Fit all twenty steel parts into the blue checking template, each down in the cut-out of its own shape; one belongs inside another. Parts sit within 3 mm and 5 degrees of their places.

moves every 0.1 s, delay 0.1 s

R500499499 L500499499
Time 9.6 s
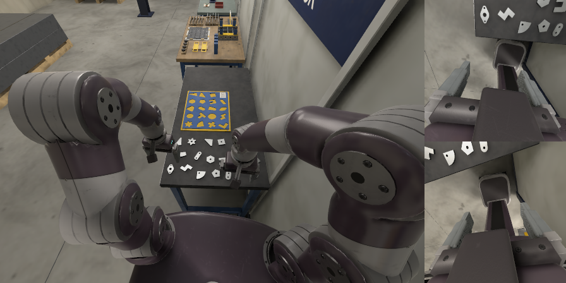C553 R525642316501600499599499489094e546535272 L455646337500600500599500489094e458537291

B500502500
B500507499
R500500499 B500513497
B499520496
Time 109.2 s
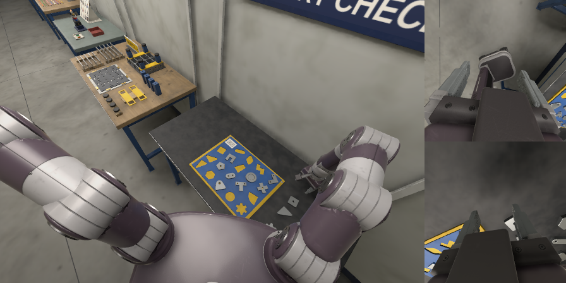C553 R620705333499600501543501410064e600586310 L396673301500600500563500578094e420552289

R562502470500487499500
R562503469500487499500
R563504469500487499500
R562504470499487499500
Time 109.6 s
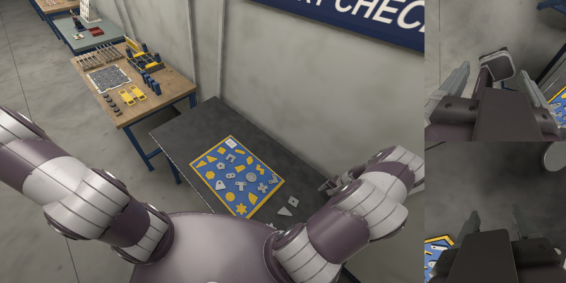C553 R646706321499600501559501420064e614592299 L396673301500600500563500578094e420552289

R558505472499488498500
R551505475500489498500
R536503482500492499500
R520501489500496499500
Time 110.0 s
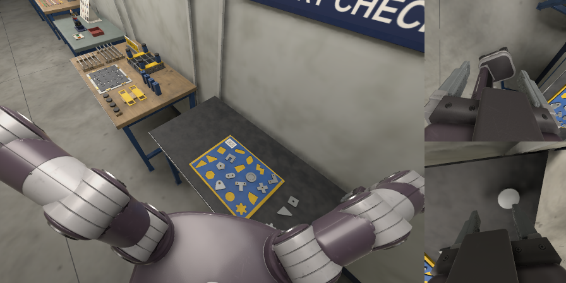C553 R670708310499600500573501431064e624604289 L396673301500600500563500578094e420552289

R508500496
hold
hold
hold
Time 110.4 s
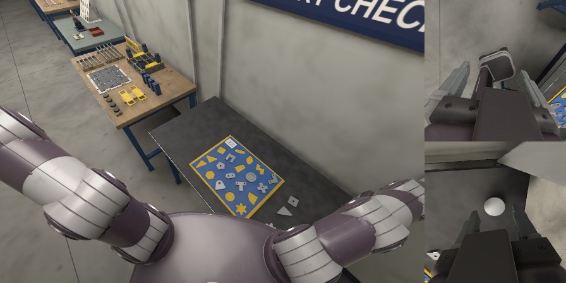C553 R676709308500600501575501434064e626608287 L396673302500600500563500578094e420552289

hold
hold
R499506499500497500500
R498512499500494500500
R498516499500495500500
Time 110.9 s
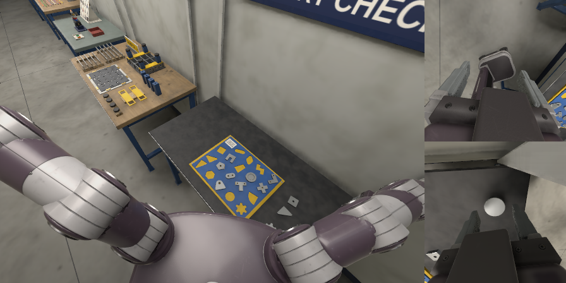C553 R676710308500600500576500435064e626609287 L396673302500600500563500578094e420552289

R499516500500497499500
R499512499
R499507499
R500502500500500500500
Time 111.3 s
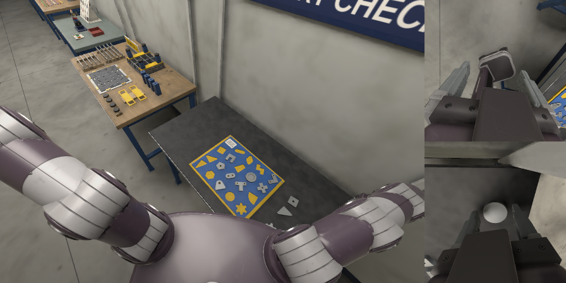C553 R675717308500600500580500439064e626615287 L396673301500600500563500578094e420552289

R499500500
hold
R499499499500500500473
hold
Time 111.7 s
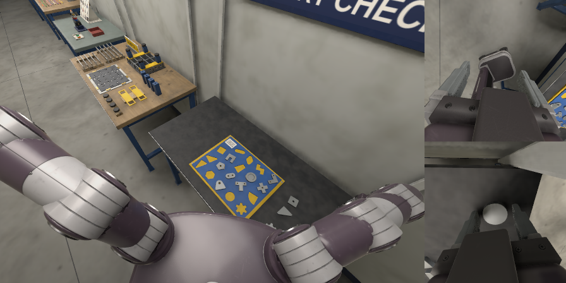C553 R675717308500600500580500439064e626616287 L396673301500600500563500578094e420552289

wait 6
R499498500
hold
hold
hold
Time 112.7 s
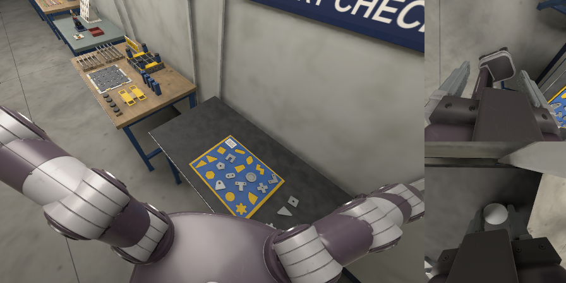C553 R675717308500600500580500439047e626616287 L396673301500600500563500578094e420552289

R499493499
R499488499
R497481500
R491477500500499500500
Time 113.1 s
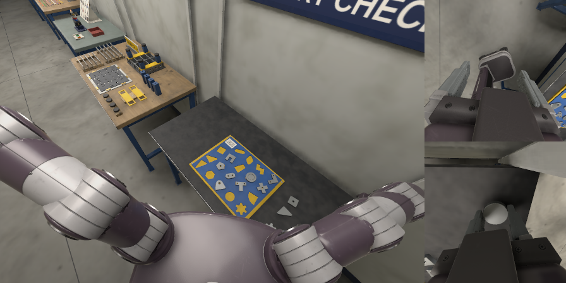C553 R675714308500600500580500439047e626613287 L396673301500600500563500578094e420552289

R475477503500498500500
R457481505500496500500
R441487507500495501500
R431491508500494501500
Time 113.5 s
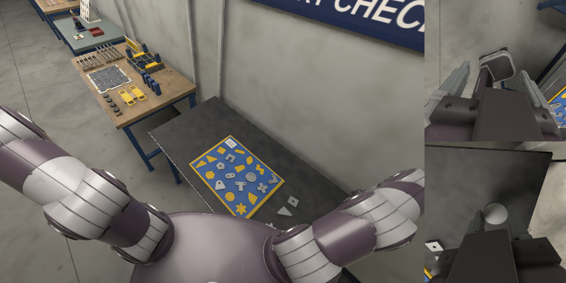C553 R662706309501600500582499443047e622598289 L396673301499600500563500578094e420552289

R427495509500494501500
R426496509500494501500
R426497509500494501500e472478523 Le501500500
R426497509499493501500
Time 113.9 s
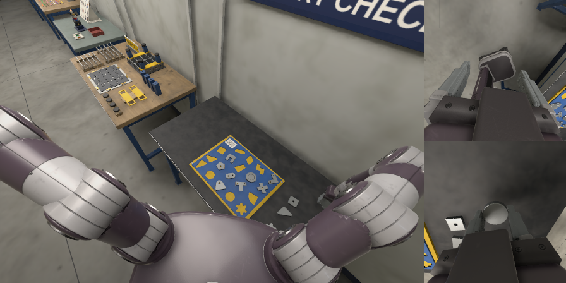C553 R632705313501600501587499450047e611585296 L396673301500600500563500578094e420552289

R427498509500493501500
R427499509500494501500
R426499508500494501500
R426499508500493501500e445498517 Le499500500
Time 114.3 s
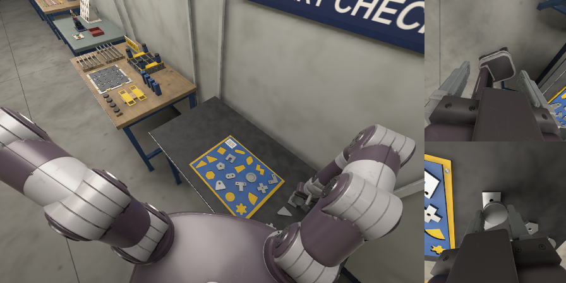C553 R602705316501600500591500458047e597579306 L396674301500600500563500578094e421553289

R427500509499493501500e436501507 Le498500500
R427500510499494501500
R428499510500494501500
R428500511500493501500
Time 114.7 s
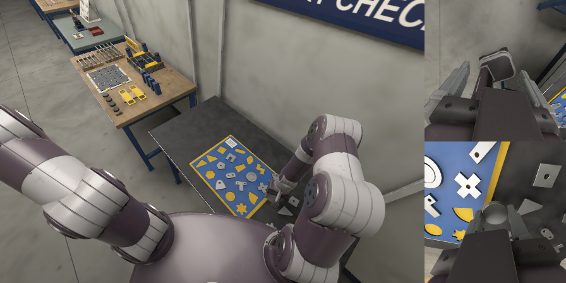C553 R571704319501600500594499467047e573577314 L396672301500600500563500578094e421551289

R428501512500493501500
R428501512500494501500
R431501511500494502500
R439501510501494502500
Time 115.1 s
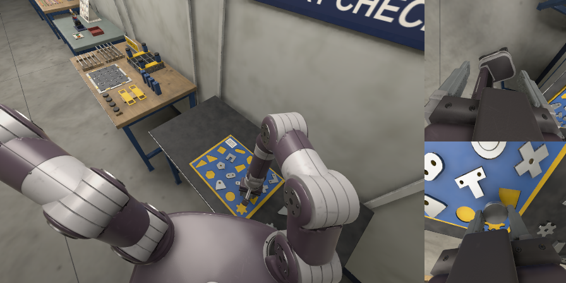C553 R542705322502600500597498476047e545578317 L396672301500600500563500578094e421551289

R457500507
R476499504500498501500
R490499503
hold
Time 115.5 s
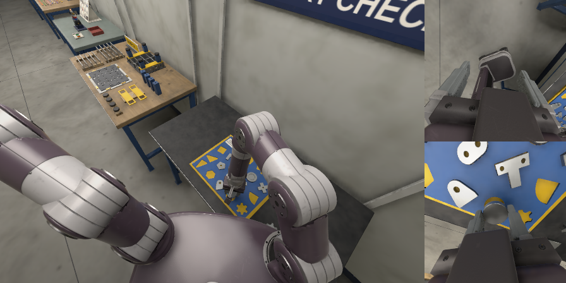C553 R526706325501600500598499481047e530579317 L397672301500600500563500578094e421551289

hold
hold
hold
hold
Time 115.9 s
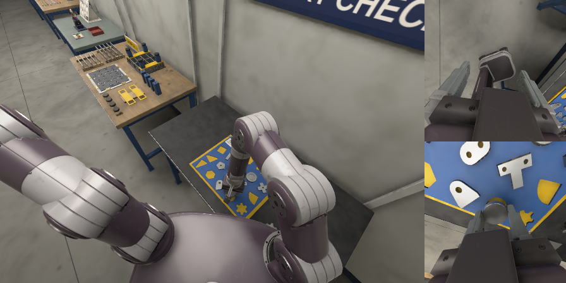C553 R526706325500600500598500481047e529579317 L396672301500600500563500578094e421551289

hold
R502499499
hold
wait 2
R500506496
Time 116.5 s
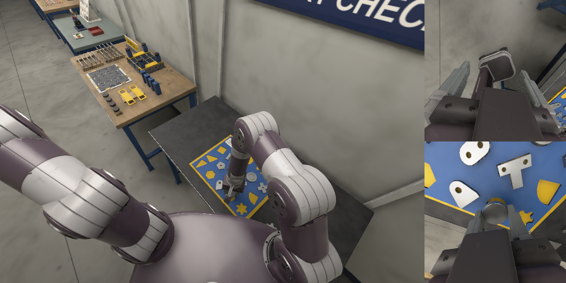C553 R526706325500600500598500481047e529579317 L396672301500600500563500578094e421551289

R500512493
R500514494
R500512497
R501509498
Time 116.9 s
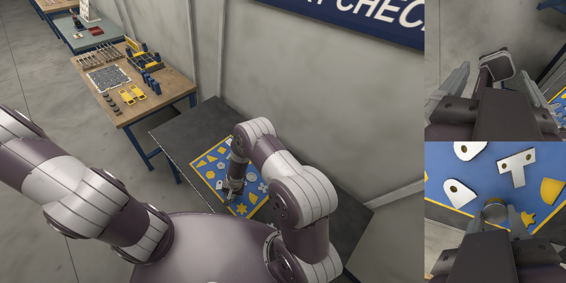C553 R526710324500600500598500481047e529584316 L396672301500600500563500578094e421551289

R501505499
R501503499
R501503499
R501502499
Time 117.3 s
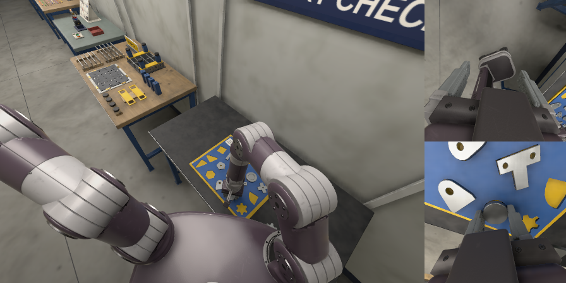C553 R526714323500600500598500481047e529587316 L396672301500600500563500578094e421551289

R501501499
hold
hold
hold
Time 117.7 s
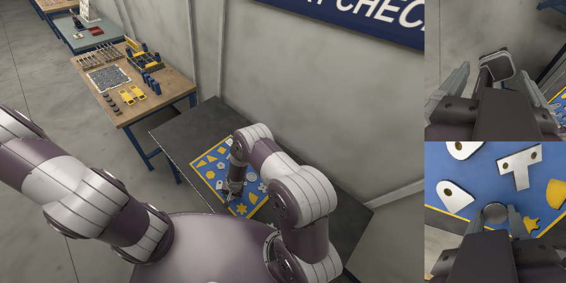C553 R526714323500600500598500481047e529588316 L396672301500600500563500578094e421551289

R501500499500500500510
hold
hold
hold
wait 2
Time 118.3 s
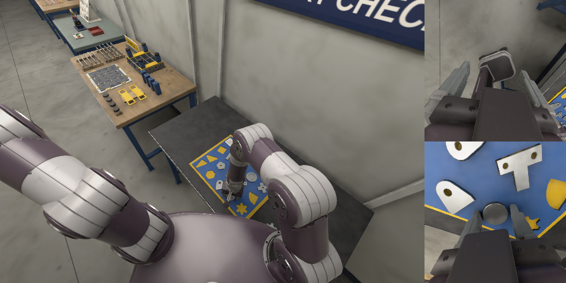C553 R526715323500600500598500481057e529588316 L396672301500600500563500578094e421551289

R500493499
R500486499
R501479499
R501477499
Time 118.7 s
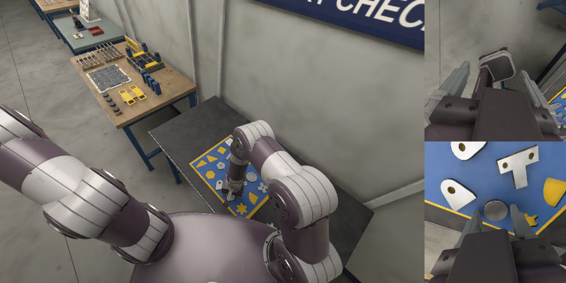C553 R526711323500600500598500481057e529585316 L396672301500600500563500578094e421551289

R501481499
R501488499
R501494499
hold
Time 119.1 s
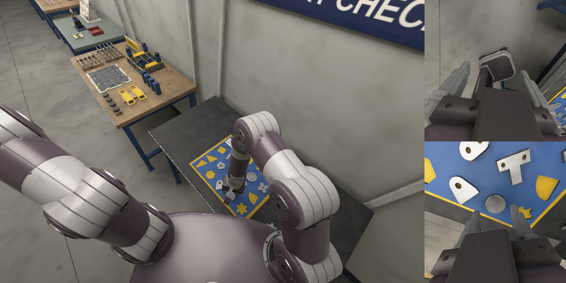C553 R526704323500600500598500481057e529578316 L396672301500600500563500578094e421551289

hold
hold
hold
B501505494
B504515484
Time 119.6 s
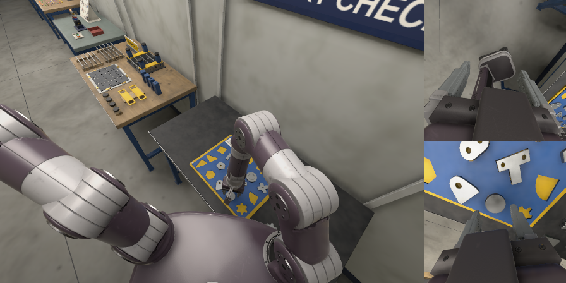C553 R526704323500600500598500481057e529577316 L396672301500600500563500578094e421551289

B507526472
B510536462
B513545452
B515552445
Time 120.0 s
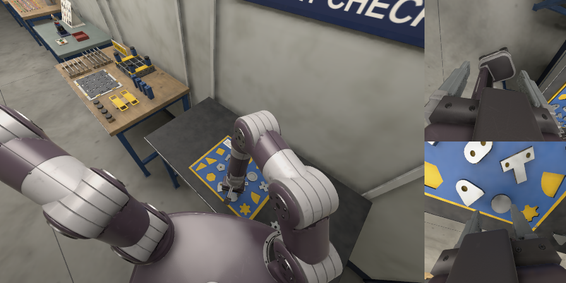C553 R525704324500600500598500481057e529577316 L396672302499600500563500578094e421551287

B517557439
B518560435
B519562433
B519561433
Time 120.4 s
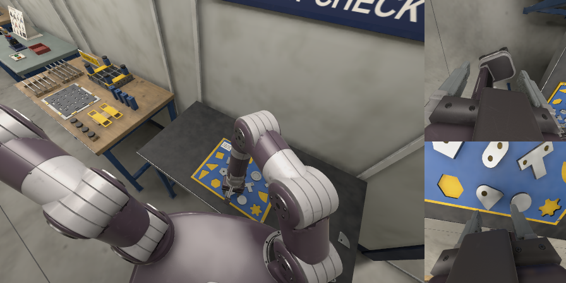C553 R526704324500600500598500481057e530577316 L396672302500600500563500578094e423551286

B518558436
B516554441
B514549448
B512541456
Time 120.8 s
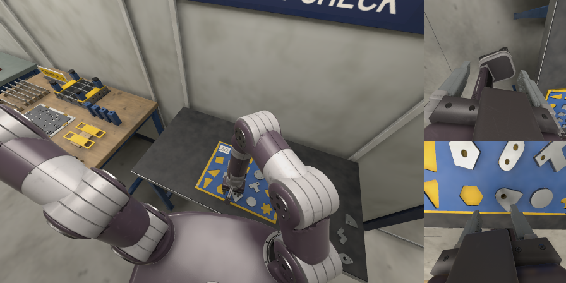C553 R526704323501600500598499481057e531577315 L397673301500600500563500578094e424551286

B509531465
B506521477
B503511489
hold
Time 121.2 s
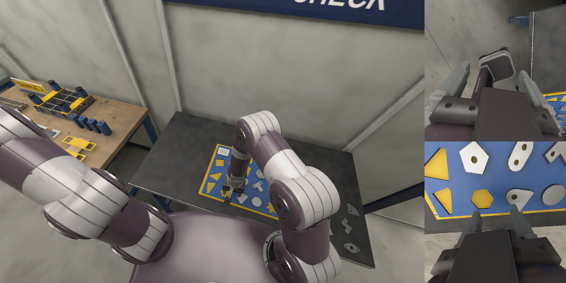C553 R527704323501600500598499481057e531577315 L398673301500600500563500578094e423551287

hold
hold
hold
hold
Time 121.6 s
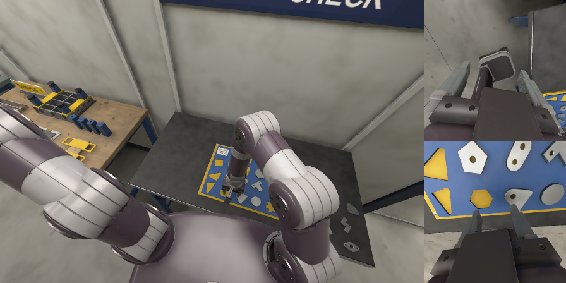C553 R525704324500600500598500481057e528577316 L396672302500600500563500578094e420551289

hold
hold
hold
R507499500500500500503
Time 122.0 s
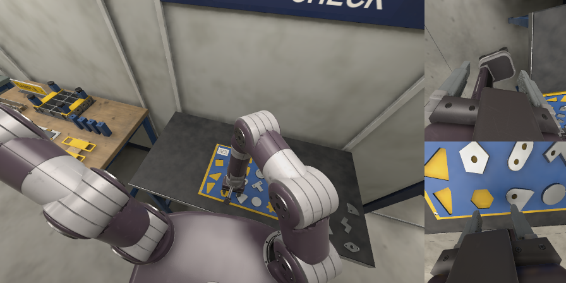C553 R526704323500600500598499481057e529577316 L396672301500600500563500578094e421551289

R516499503
R534499509500499500500
R551498514500498500500
R564498517
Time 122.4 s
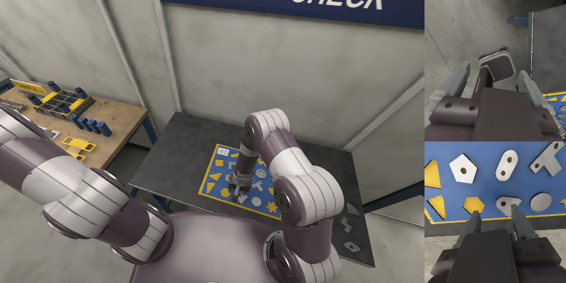C553 R536703327500600500598500482060e536577318 L397672301500600500563500578094e421551289

R568499517501498500500
R562501514
R554501512500499499500
R552502511500499499500
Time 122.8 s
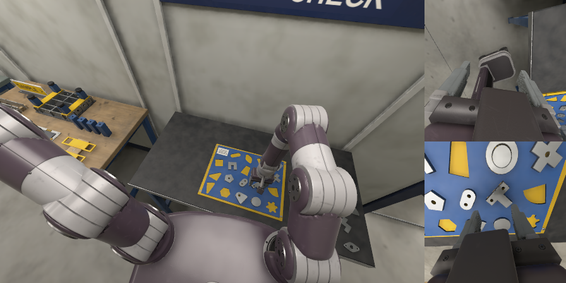C553 R561703335499600500599501484060e558577322 L396672301500600500563500578094e420551289

R559503513500498499500
R568503516501498499500
R571503518501498499500
R571504518500498499500
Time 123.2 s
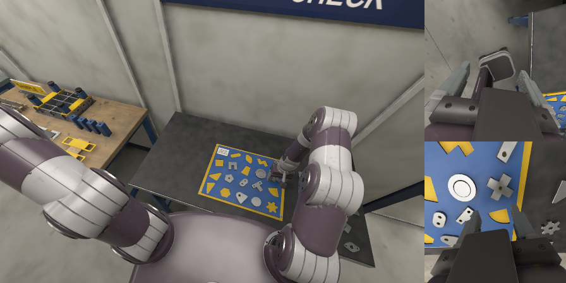C553 R586704342499600500599501487060e577579323 L396672301500600500563500578094e421551289

R571505519500498499500
R569506519500498499500
R564506518
R555505515501499499500
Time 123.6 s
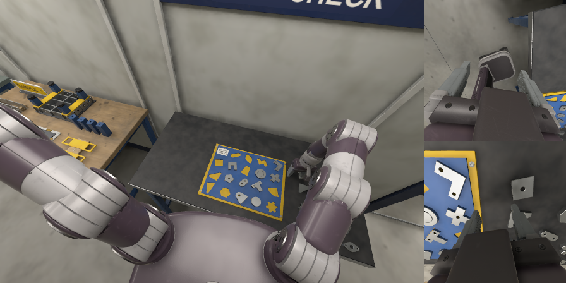C553 R615707350499600499599501490060e594589320 L396672301500600500563500578094e420551289

R536503509501499499500
R519501505
R507500502
hold
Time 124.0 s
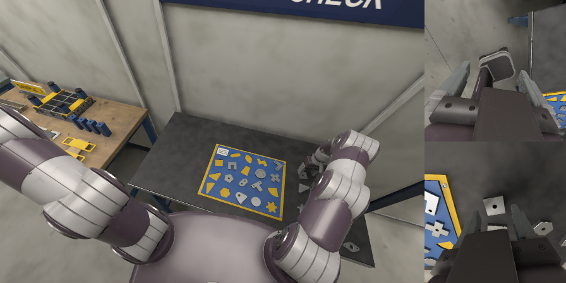C553 R628708354499600500600501491060e601598318 L396672301500600500563500578094e420551289

hold
hold
hold
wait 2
R499499500
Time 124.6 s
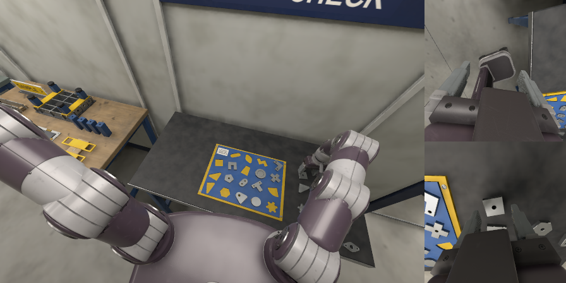C553 R628708355500600500600500491060e601598318 L396672301500600500563500578094e420551289

hold
hold
hold
R499505498500499500500
R498511497
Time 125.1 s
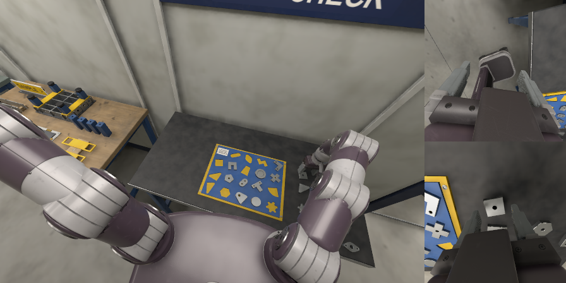C553 R628708355500600500600500491060e601598319 L396672301500600500563500578094e420551289

R498516497
R499516499
R499513499
R500506499
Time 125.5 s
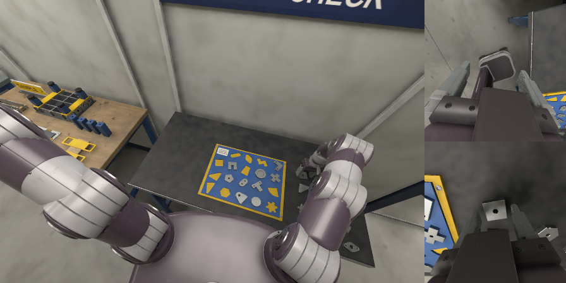C553 R628714354499600500600500492060e601603319 L396672301500600500563500578094e420551289

R500502499
hold
R500499499
R500499499500500499473
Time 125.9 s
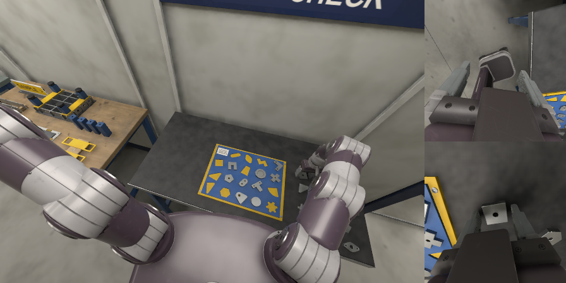C553 R628716354500600500600500492060e601605319 L396672301500600500563500578094e420551289

hold
hold
hold
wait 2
R500494499
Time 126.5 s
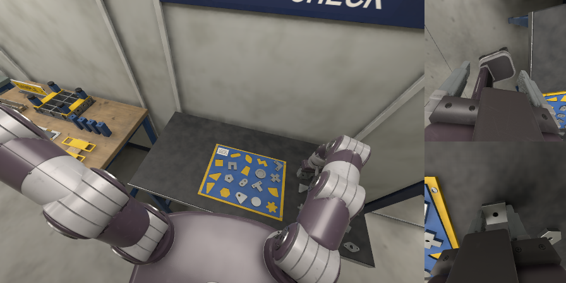C553 R628716354500600500600500492042e601605319 L396672301500600500563500578094e420551289

R499488499
R498481500
R492477501
R476477503
